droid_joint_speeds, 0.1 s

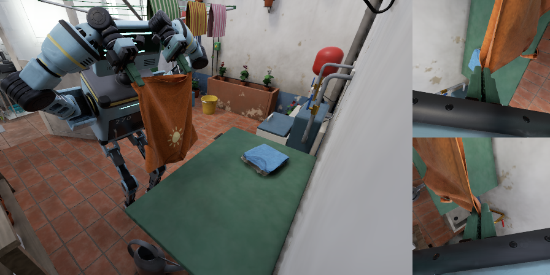R joints 160 29 -71 88 -94 102 -37, 550 -136 1225, 66 8 -75, 74 9 66, 3. L joints 163 20 -72 88 -96 111 -19, 519 95 1226, 66 7 -75, -75 -7 -66, 3. Torso joints 282. Base. Camera 1104 -418 1409, -56 62 -55, 73 69 3

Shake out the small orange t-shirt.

[-0.02, 0.10, 0.05, 0.11, 0.24, 0.18, 0.08, 0.95, -0.09, -0.06, 0.17, 0.05, 0.18, 0.19, 0.20, 0.95, 0.000, 0.000, 0.000, 0.00]
